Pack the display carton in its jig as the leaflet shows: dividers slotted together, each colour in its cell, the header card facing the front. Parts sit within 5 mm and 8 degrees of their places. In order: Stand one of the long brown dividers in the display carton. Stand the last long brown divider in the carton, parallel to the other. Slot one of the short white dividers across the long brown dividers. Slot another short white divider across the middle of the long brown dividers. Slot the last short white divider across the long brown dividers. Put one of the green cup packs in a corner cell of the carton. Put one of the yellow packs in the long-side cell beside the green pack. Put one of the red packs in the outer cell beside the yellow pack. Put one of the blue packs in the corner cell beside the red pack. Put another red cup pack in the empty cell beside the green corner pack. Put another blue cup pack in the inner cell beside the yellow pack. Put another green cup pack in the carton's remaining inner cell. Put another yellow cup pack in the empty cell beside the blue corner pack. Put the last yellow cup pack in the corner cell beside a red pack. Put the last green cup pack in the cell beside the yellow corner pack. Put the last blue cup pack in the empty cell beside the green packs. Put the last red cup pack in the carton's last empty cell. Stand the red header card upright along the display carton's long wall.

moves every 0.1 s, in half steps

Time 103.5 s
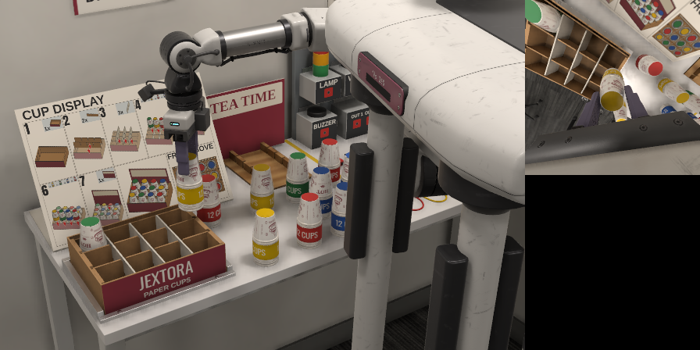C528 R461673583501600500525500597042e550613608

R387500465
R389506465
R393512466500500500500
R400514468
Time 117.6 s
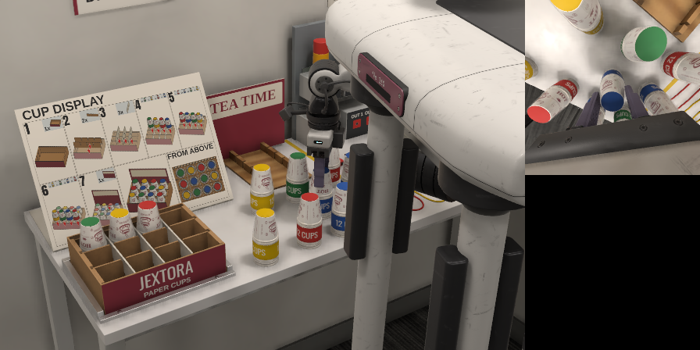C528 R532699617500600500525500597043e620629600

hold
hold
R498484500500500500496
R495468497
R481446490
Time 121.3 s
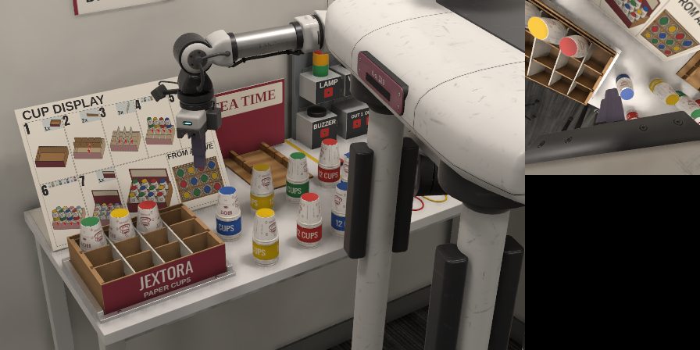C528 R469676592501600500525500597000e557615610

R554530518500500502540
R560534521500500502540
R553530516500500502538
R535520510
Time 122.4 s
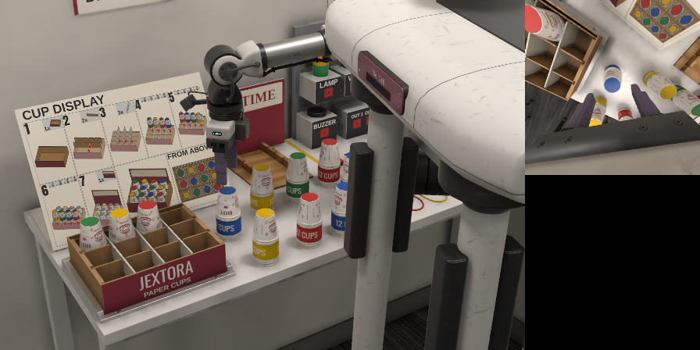C528 R482684596500600500525500597064e570618612

R500532500
R500554500498500500500
R500564502
R500560500
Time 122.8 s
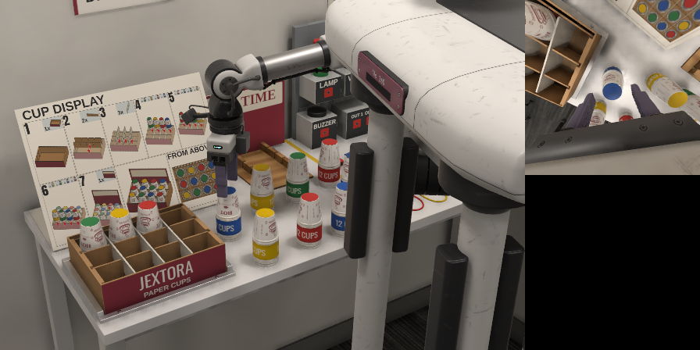C528 R482691596500600500525500597064e570622614

R500544500
R500524500
R500510500
hold
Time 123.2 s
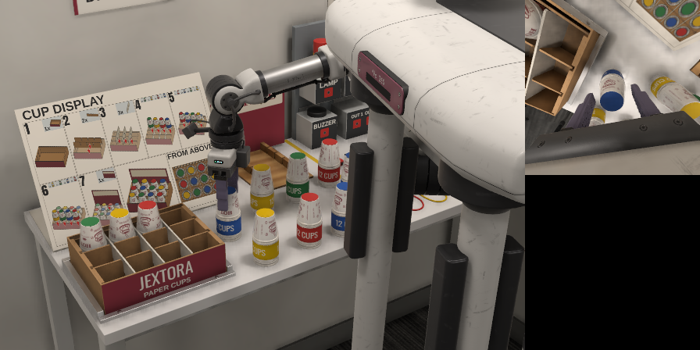C528 R482699596500600500525500597064e569625614

R500498500500500500475
hold
hold
R500500500
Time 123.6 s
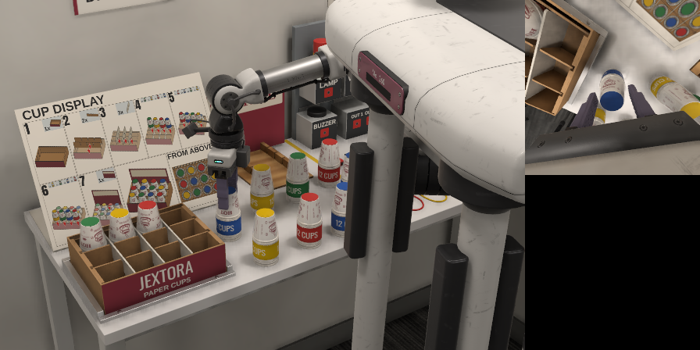C528 R482699596500600500525500597048e569625614

hold
hold
hold
R500500500500500500496
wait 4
R500486500
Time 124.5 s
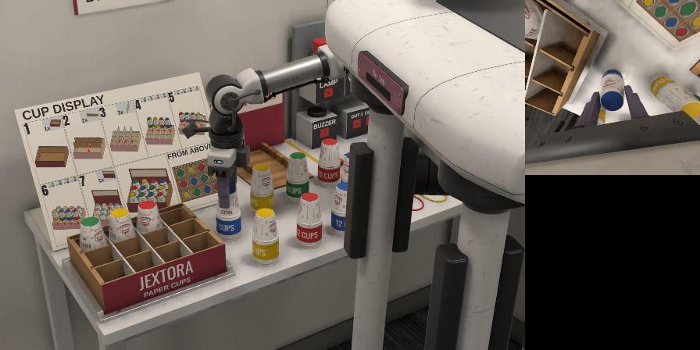C528 R482699596500600500525500597042e569625614

R498470500
R493446497
R486430495500500498500
R473416490
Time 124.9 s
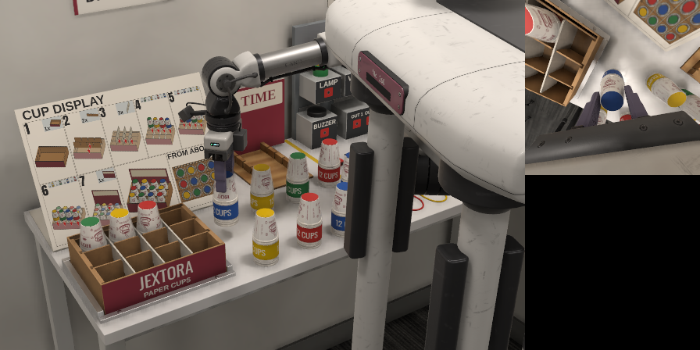C528 R480687596500600500525500597042e569621613

R456416486501500498500
R435434478
R420456474
R414478475
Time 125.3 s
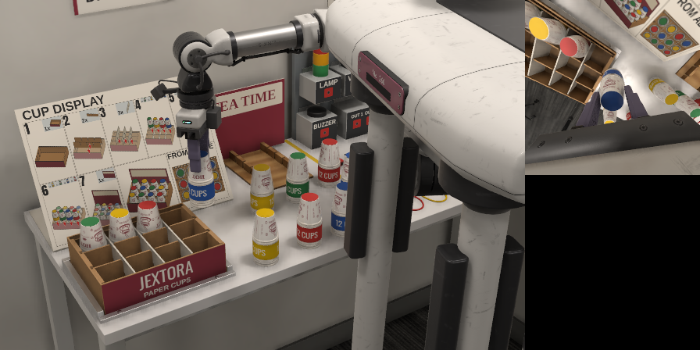C528 R467675592501600500525500597042e556614610

R419494478
R436504482
R456506488
R478504495
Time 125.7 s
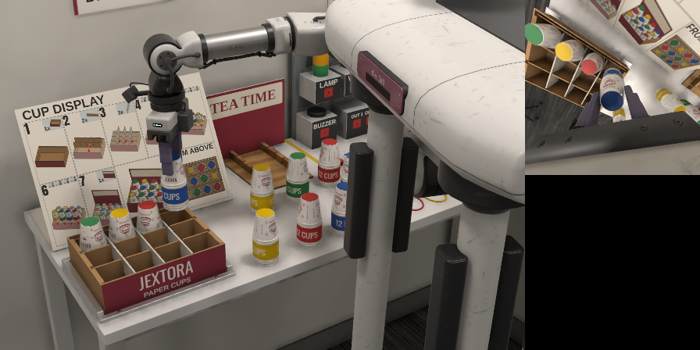C528 R456675589501600500525500597042e543615607

hold
hold
hold
R500514500
R500530500
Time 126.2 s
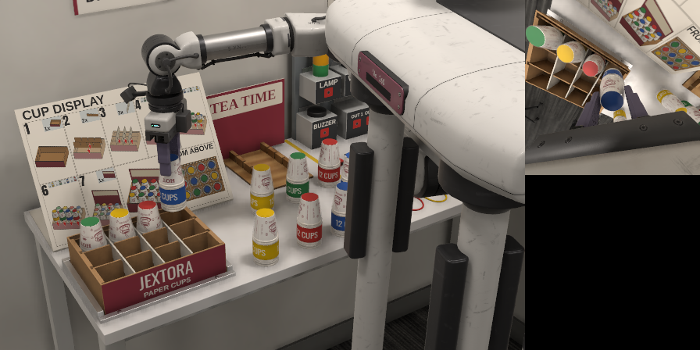C528 R455676589501600500525500597042e542616607

R502540500
R502542500
R502550500
R500556500
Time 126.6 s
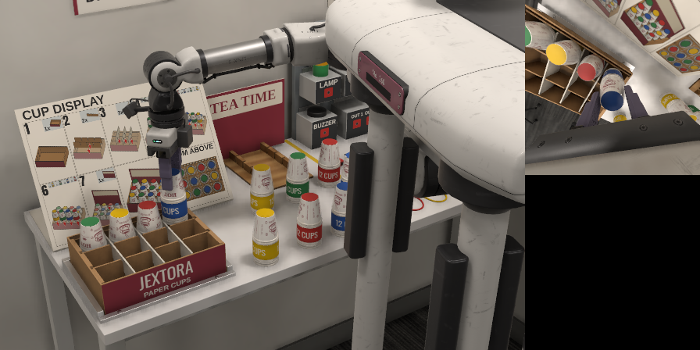C528 R455685589501600500525500597042e542620608

R500560500
R500556498
R502546500
R502532500500500500512
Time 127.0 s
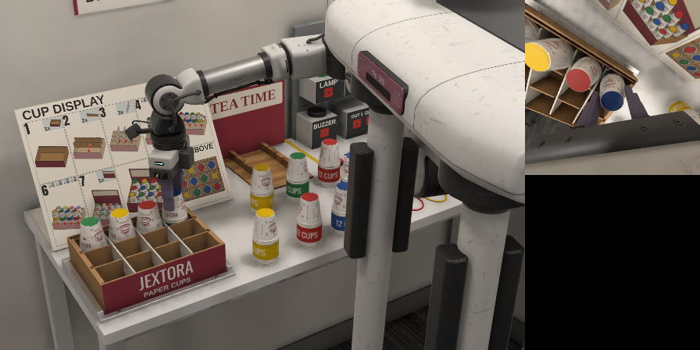C528 R455696589501600500525499597042e541625609

R500516500
hold
hold
hold
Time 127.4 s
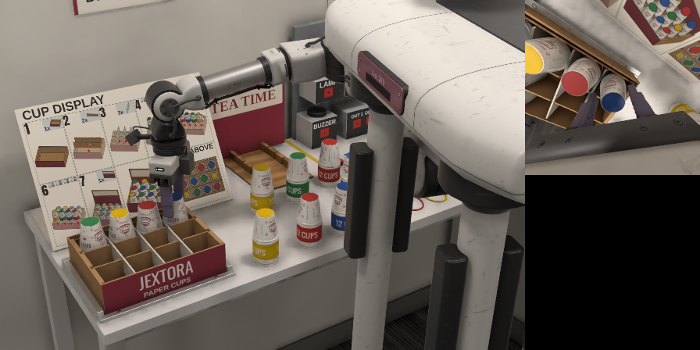C528 R455698589501600500525499597054e541626609

hold
R500484500
R502464500
R509438502
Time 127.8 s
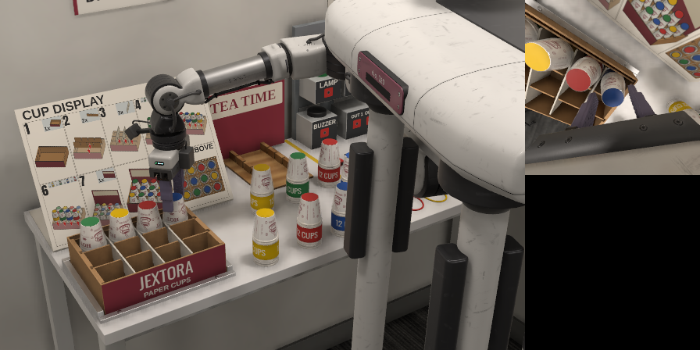C528 R455694588501600500525499597054e541624609

R521420501500500500510
R546418503
R573428503500500502500
R596450504e598474514
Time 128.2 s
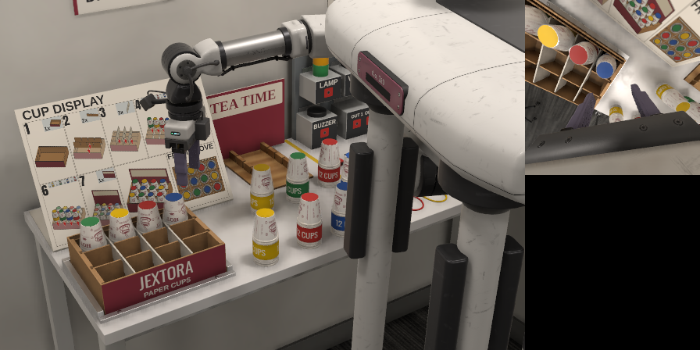C528 R466678589500600501525499597064e551616609

R605470502
R611490500
R612500502
R613508502
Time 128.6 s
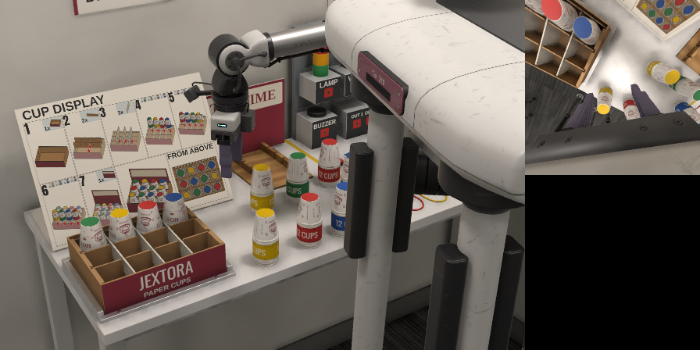C528 R488676589500600501525499597064e572613611

R613514500
R613520500
R609522501
R605524500
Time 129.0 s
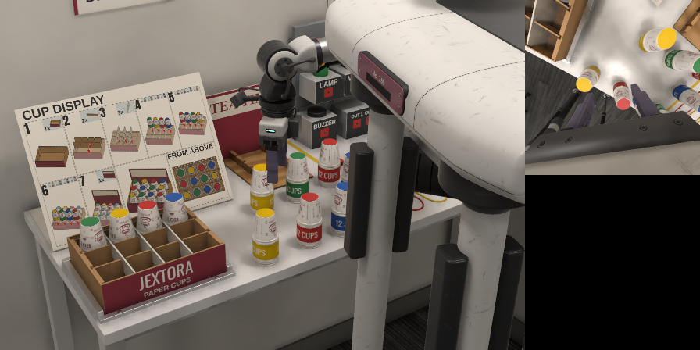C528 R510680589500600501525499597064e595614608

R595524500
R574520501
R549516501
R524508498
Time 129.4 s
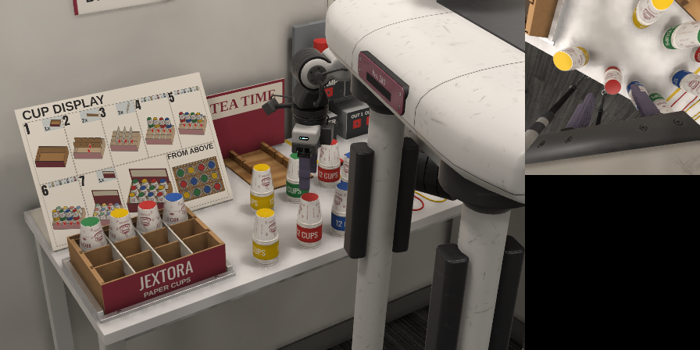C528 R524684588500600500525500597064e612617602

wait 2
R500500500
hold
R500508502
R500522500
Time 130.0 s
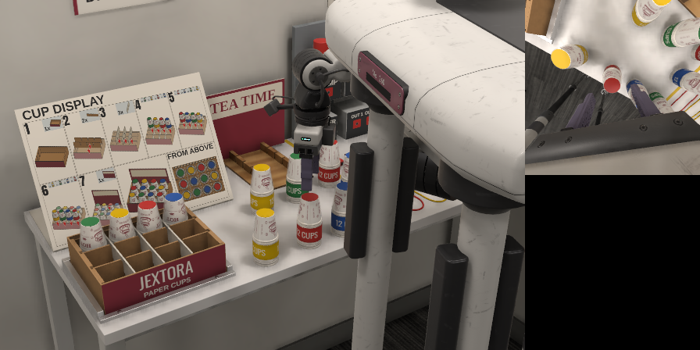C528 R524684588500600500525500597064e613618601

R500542500
R500560500499500502500
R500562500
R500552500
